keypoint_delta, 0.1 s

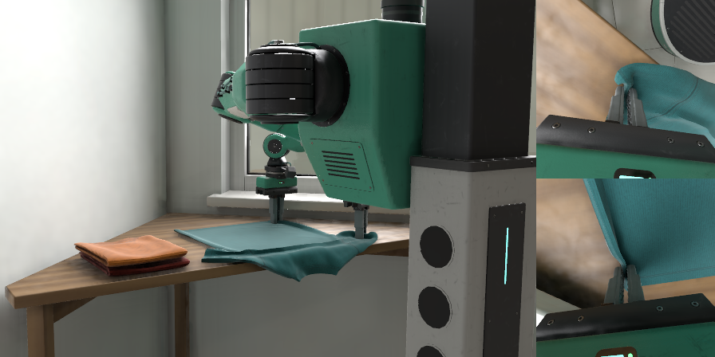R 25 333 1836, -1 100 0, -84 -1 -55, 7. L 235 333 1637, 0 100 -1, -52 -1 -86, 6. Base. Camera 347, 0 12 99, 100 -1 0

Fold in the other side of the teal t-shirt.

R498502500498500497506501501 L498503498498500496503500503 B500500500
